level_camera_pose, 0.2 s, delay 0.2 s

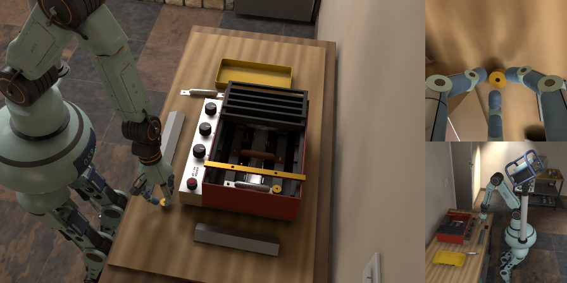R -138 1070 664, 15 96 -22, -53 27 80, 29, tips 0 -22 147, 19 10 147, -20 10 147. Base. Camera 1954, 0 77 63, 100 0 0
R466767416515596478447527580029t500500500i500500500m500500500 B500500500

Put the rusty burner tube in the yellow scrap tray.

R466754416514597478447526581029m500501500
